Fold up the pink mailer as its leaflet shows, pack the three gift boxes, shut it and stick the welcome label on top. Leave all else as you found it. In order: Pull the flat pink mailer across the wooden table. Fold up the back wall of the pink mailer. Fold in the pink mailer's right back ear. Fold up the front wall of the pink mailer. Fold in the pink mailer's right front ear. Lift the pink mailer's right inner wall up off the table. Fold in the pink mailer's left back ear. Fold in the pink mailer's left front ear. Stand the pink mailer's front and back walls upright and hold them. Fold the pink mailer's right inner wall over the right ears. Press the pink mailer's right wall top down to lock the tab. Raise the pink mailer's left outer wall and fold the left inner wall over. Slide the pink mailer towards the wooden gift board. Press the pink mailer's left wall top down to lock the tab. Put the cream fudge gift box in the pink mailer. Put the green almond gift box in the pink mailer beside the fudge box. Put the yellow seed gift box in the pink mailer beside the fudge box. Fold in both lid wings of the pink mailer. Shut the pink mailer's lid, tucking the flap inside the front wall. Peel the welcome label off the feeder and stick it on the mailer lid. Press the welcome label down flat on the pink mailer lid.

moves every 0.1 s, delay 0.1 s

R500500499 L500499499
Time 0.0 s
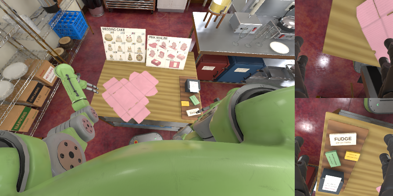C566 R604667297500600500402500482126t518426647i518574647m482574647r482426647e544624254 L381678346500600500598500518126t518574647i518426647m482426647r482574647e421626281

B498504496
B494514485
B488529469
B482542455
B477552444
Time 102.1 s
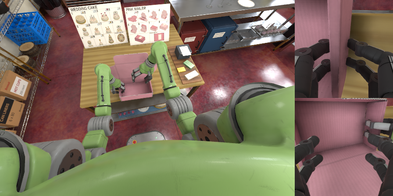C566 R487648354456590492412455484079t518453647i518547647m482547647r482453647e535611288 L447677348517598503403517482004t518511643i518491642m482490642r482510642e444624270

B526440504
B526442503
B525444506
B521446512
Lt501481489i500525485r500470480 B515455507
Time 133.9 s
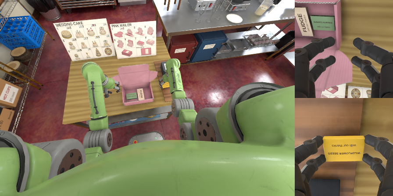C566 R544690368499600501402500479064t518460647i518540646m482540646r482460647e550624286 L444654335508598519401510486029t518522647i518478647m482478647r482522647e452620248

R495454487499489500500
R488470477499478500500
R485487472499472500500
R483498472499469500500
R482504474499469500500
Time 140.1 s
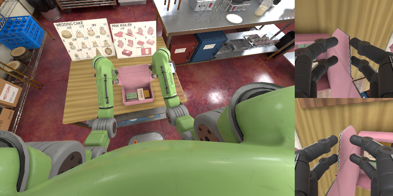C566 R516655371495593536511537408017t518484647i518517647m482517647r482483647e544627277 L442656359492593536480463591017t518517647i518483647m482483647r482517647e454629263

R501504498t500505500i500496500m500496500r500504500 L502503497t500488495i500517492m500517492r500483492
R501501498i500498501m500498501r500502501 Lt500486494i500519491m500519491r500481491
Rt500502501i500499502m500504502r500501502 Li500513494m500514494r500485493
Rt500504501i500497501r500504501 Li500513494m500514494r500485493
Rt500505500i500496500r500505500
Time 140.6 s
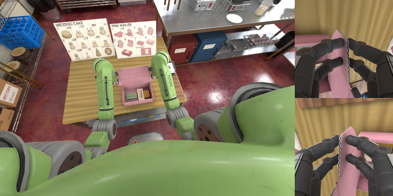C566 R515658371495592538511538408005t518490647i518511646m482511646r482490646e544629276 L442658359492593537480463591000t518509644i518494643m482493643r482507643e453630262

Rt500499500i500495500r500505500
Rt500506497i500491496m500491497r500508496
Rt500512494i500483492m500483493r500515492
R502501498499502500500t500517491i500478487m500478489r500521487 L502500498500498500500
R501501495496512501500m500481490 L504499495497488499500e496496517
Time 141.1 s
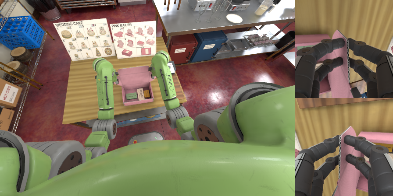C566 R516658371495593538511538408000t518492647i518507647m482509645r482494646e544629276 L442658359493593536480463591000t518509644i518494643m482493643r482507643e453630262

R501500492492523501500m500482491r500520489 L505499492493477497500e498493524
R500500491491528502500e486488521 L507499492492472495500e497488526
R499500491491529503500i500480489 L508500492491471494500
R498500491490529504500 L509500492492471493500
R497500491490529505500 L509499492493470493500
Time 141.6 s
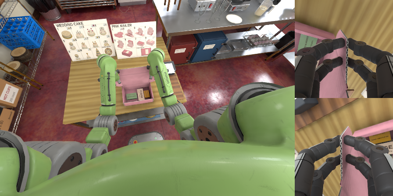C566 R515659368505597525474526407000t519493646i518506646m482509645r482495646e541625280 L443659356488597522445475579000t518509644i518495643m482492643r482507643e455627267

R496500491491529506500 L510499492494471492500t500490496i500511495m500515493
R495500491492529507500 L511499493494471491500
R494500491493529509500 L511499493495471490500
R494500492493529509500 L511499494496471489500i500513493
R494500492494528510500 L511500495498471489500
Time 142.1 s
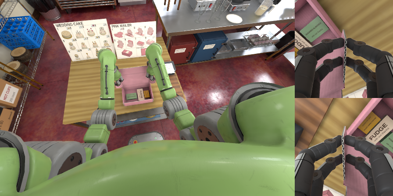C566 R513659364504600509432509428000t519494646i518507646m482508645r482495646e539618285 L446659352494600506412491546000t518508644i518494643m482493644r482507643e454620272

R493500493495528511500 L511500496499471489500
R493501494496529511500t500514493i500478488 L511500496500471489500
R493501493498529511500 L512501496502471490500
R493502491502528510500 L513502494505471492500
R494504488507526509500 L513504491509473494500
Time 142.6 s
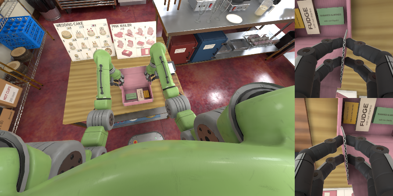C566 R508659361488599502403488478000t519494645i518507646m482509645r482495646e542614284 L452659351511599506401512488000t518508644i518494643m482493644r482507643e453617269

R497507483513517507500 L511508485514483498500
R501511479518507505500 L509511479518494503500
R503515477521501503500 L508514477520499506500m500516492
R504517479521500502500 L508517479520499507500
R504518481521500501500 L508518482520499507500
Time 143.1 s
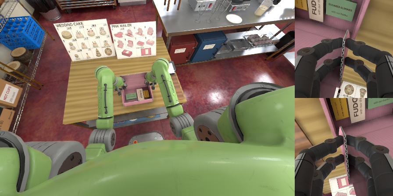C566 R507663354481594529402480500000t519494645i518507646m482509645r482495646e547625262 L455663345509594534408520467000t518508644i518494644m482493644r482507643e454628247

R504520482521500501500 L508520483519500507500
R504522484521501502500t500513494i500477487m500481490r500519490 L507521484519499507500
R504522486520499501500 L506521485518501507500
R506515491514491493500 L502514490511509512500
R508508497507485486500 L498507495502515516500
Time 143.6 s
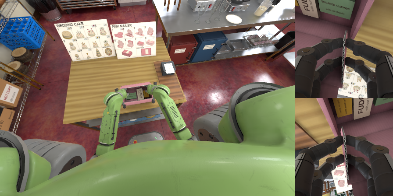C566 R508671347480577561402480494000t519494645i518507646m482508645r482495645e558631237 L456671338498577564406520472000t518508644i518494644m482494644r482508643e452634220

R506504500503489489500 L499503498499512512500
R504503500501495495500
hold
hold
Lt500494497i500511494m500511494r500488495
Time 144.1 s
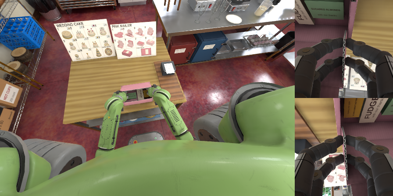C566 R510673346482575563402494479000t519494646i518507646m482508645r482495646e559631235 L455673337496575566401506487000t518508644i518493644m482494644r482508644e452634217

Lt500498499i500504498m500504498r500496498
Lt500501500i500499500m500499500r500501500
Lt500501500i500499500m500499500r500501500
Lt500501500i500498500m500498500r500501500
Lt500502500i500498500m500498500r500501500
Lt500506501i500493501m500493501r500505501
Lt500508502i500492502m500491502r500508502
Lt500509502i500492502m500491502r500510502
Lt500505501i500494501r500505501
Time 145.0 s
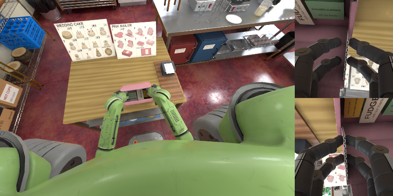C566 R510673346482575563402494479000t519494646i518507646m482508645r482495645e559631235 L455673337496575566401506487013t518516645i518487645m482487645r482515645e452634217

Ri500476486r500518491 L503500497499500501500t500501500i500496501m500496501r500502501
L504494487494501501500
L505488476489501502500
L507489470484500501500
L509494468480499500500
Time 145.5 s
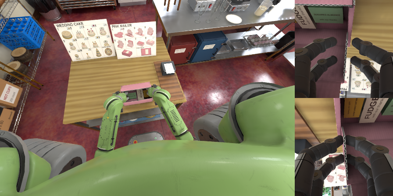C566 R510673346482575563402494479000t519494646i518507646m482508645r482495646e559631234 L455671333496579562401504488023t518520646i518481646m482481646r482520646e451633216

L510497468477498500500
L506498471476497500500
L482494482477497502500
L458486496480498502500t500501500i500499500m500499500r500501500
L454472512487500497500
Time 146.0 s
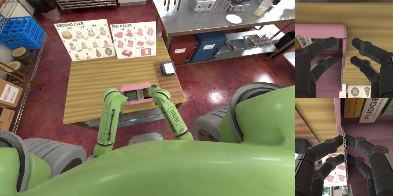C566 R510673346482575563402495479000t519494646i518507646m482508645r482495646e559631235 L454668316492596525401496484023t518520646i518481646m482480647r482520646e453628224

L465460525495500492500t500503500i500496500m500497500r500503500
L484453534501498487500m500497500r500503500
L503455538503494485500t500503500i500497500m500497500r500503500
L525464537502487485500t500504500i500496500m500496500r500504500
L543476533500480486500e495485541
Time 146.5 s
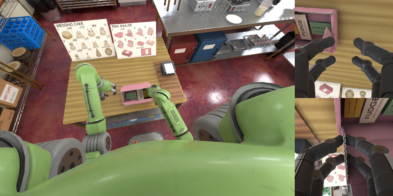C566 R510673346482575563402495479000t519494646i518507646m482508645r482495646e559631234 L441648330509598516403512480030t518523646i518477647m482477647r482523647e452616247

Re493506517 L556487527498475487500t500505500i500495500m500495500r500505500e501492532
L562497520497474490500t500503500i500497500r500503500
L565506511498475492500t500505500i500495500m500494500r500505500
L562512503499479494500m500496500
L540510498499488497500
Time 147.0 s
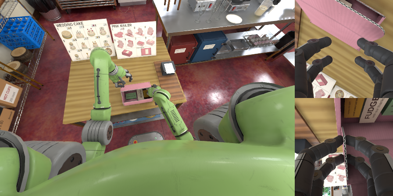C566 R510672346482575563402495479000t519494646i518507646m482508645r482495645e559632234 L469641343521596520424529442042t518529646i518471647m482471647r482529647e456610257

L516505498
Rt500512494i500476485m500480489r500517492
L501502499501500500500
L502501498
hold
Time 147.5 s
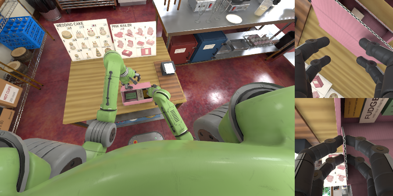C566 R510672346482575563402495479000t519494646i518507646m482508645r482495646e559632234 L478644343522595521431530434047t518532646i518469647m482469647r482531647e458611256

Rt500510496i500481490m500485493r500513494
Rt500503499i500493497m500495498r500505498
Rt500499500i500501500m500501500r500499500
Rt500499500i500501500r500499500
R502502500t500498500i500501500m500501500r500498500
Rt500498500i500502500m500502500r500498500
Rt500494500i500506500m500506500r500493500
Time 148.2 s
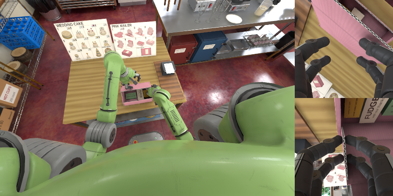C566 R510672346482575563402495479002t518491646i518509647m482510646r482492646e559632234 L478643343522595522431531434047t518532646i518469647m482469647r482531647e458611256

Rt500489500i500510500m500510500r500488500
Rt500491500m500507500
Rm500504501r500494501
R502500497 Lt501503501i500497500m500497500r500503500
R503494485498501496500i500501500 L502502497
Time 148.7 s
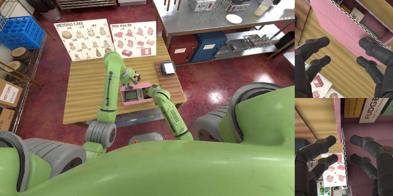C566 R510672346482575563402495479022t518480646i518519647m482519646r482481646e559632234 L478643343522595522431531434047t518532646i518469647m482469647r482531647e458611256

R504487472494503491500 L502503497500499500500t501504501i500497500
R504486465491505488500 L503502497t500506500i500496500m500496500r500504500
R504489463489508486500 L504502498i500498500m500498500r500502500
R504492463487510485500 L504501500t500509500i500495500m500495500r500505500
R507494468485510485500 L504501501t500507500i500498500m500498500r500502500
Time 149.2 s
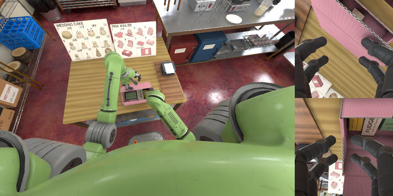C566 R511666331502585553401511487024t518480646i518519647m482520647r482481647e563628236 L479644343522595522432531433056t519536647i518464647m482464647r482536647e458612255

R525496493479506484500 L504501500t500510500i500495500m500494500r500505500
R542498520474502485500t500497501i500503500m500503500r500497500 L504501499i500497500m500497500r500503500
R548501538474500491500t500491501i500509500m500509500r500491500 L505504496500499500500t500510500i500494500m500494500r500506500
R544504545478499500500t500487500i500513500m500513500r500487500 L506509492499497501500i500496500m500496500r500504500
R530509547489497514500 L506513490498496501500t500509499i500494500m500494500r500506500
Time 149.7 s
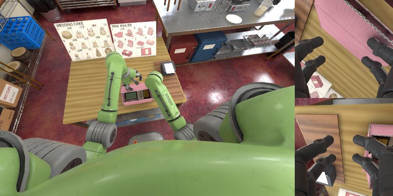C566 R527666335525596515405527485035t518474647i518525647m482525647r482475647e551624252 L480645343521595522433531433073t519546647i518458647m482458647r482542647e459612256

R513513547501497526500 L506514489498495501500
R500514550508497530500t500499500 L507514488499495502500t500508499i500495500m500495500r500505500
R493512554510497528500 L506514488499495502500i500496500r500504500
R488508557508498522500 L505515490499496501500t500506500i500495500m500495500r500505500
R484506557505498516500 L505516491498495501500t500503501i500497500m500497500r500503500
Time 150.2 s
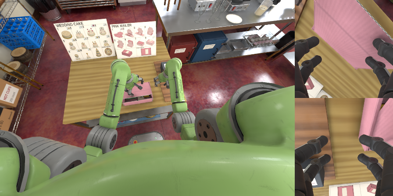C566 R528672362481596519403485479050t518467647i518533647m482533647r482467647e549625269 L482652338517596521438527426088t518555646i518451647m482451647r482549647e458614251

R473503550502495512500 L505517492498495501500t500505500i500495500m500495500r500505500
R460501539499493511500e485485558 L505517493498495501500t500502500i500498500m500498500r500502500e498503505
R449500522496491510500 L504517493499495501500t500504500i500495500m500495500r500505500
R444499506494490509500 L504517493499495501500t500501500i500497500m500497500r500503500
R441498494493489509500 L504517493499496501500t500504500i500494500m500494500r500506500
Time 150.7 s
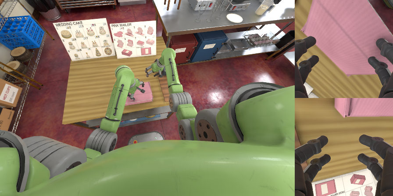C566 R507673382460591512412465469050t518467647i518533647m482533647r482467647e547620292 L483659334513597519445524420099t518561646i518445647m482445647r482555647e458615246

R441500487492489508500 L504518493499496501500t500501500i500497500m500497500r500503500
R442504483492489508500 L503518495499495501500t500505500i500494500m500494500r500506500
R445509481492489508500 L503519496498495501500t500502500i500498500m500498500r500502500
R455522478493491507500 L503519498498495501500t500507500i500494500m500494500r500506500
R467531478495493505500 L504519498498495501500t501504500i500498500m500498500r500502500
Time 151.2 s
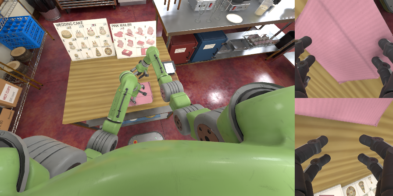C566 R476675376447584489425448459050t518467647i518533647m482533647r482467647e536612305 L484669333510598517451520415109t518564646i518439647m482439647r482561647e459618246

R484523483497496503500e480485521 L504519499499495501500t501508499i500494500m500494500r500506500e500510510
R497507490e485486518 L503518499499496501500e499507509
Re489488515 L502511499500497501500t500503499
R503497494 L502503498t500499501
L502501497500500500500t500496501
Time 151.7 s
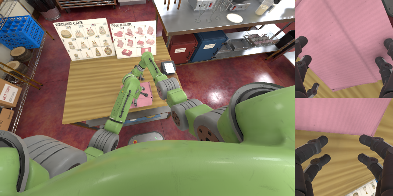C566 R469683372445582483429444457050t518467647i518533647m482533647r482467647e531611308 L484676332507599516457517411124t519572645i518432647m482432647r482567647e459620246

Lt500495501r500501499
L501501499t500496501i500501500m500501500r500499500
R503499495 Lt500493502i500507502m500507502r500493502
R505503493 Lt500498501i500500499m500500499r500501500
R506506492 Li500498499m500498499r500502499
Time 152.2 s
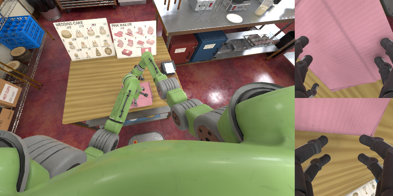C566 R469683372445582484429444457050t518467647i518533647m482533647r482467647e532611308 L484676332507599515457517411115t519566647i518436648m482436648r482564648e459620247

R505510490 Lt499501499r500503499
R504510490 L503501498t499504500i500496500m500496500r500504500
R504506491 L505501493t500509499i500493500m500493500r500507500
R503501493 L507502487t500509499
L508503485t500506499
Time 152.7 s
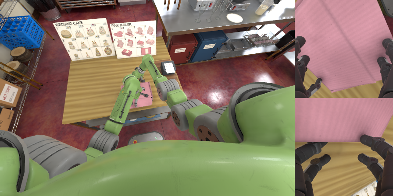C566 R469688370445582484429444457052t518467647i518535646m482533647r482467647e532613307 L485676331507599515457517411126t518573647i518428647m482428647r482573647e459620246

Ri500498500 L509505486501500499500t500503499
L508510490503500498500t500499500
Ri500498501 L507517495506500498500t500497501
Ri500497501 L507518498509500496500
L507516498511500495500
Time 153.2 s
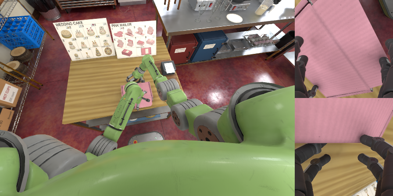C566 R469688370445582483429444457051t518467647i518534647m482533647r482467647e532613308 L489681327510597522458524413126t518575646i518426647m482426647r482575646e457622240

L506516497512500494500
Ri500498500 L505515497512499493500r500496501
L504513496513499493500r500495502
L504512495514500493500
L503510495513500494500r500495502
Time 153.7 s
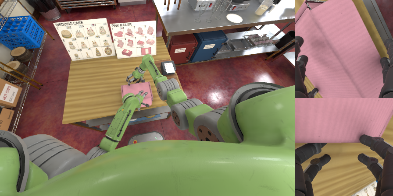C566 R470688371445582483429444457051t518467647i518534647m482533647r482467647e532612308 L490687327520589541461545420126t518574647i518426647m482426647r482576645e452626228

L501507497511500495500
Ri500497500 L501504499507500497500r500494503
Lr500494503
hold
Lr500494502
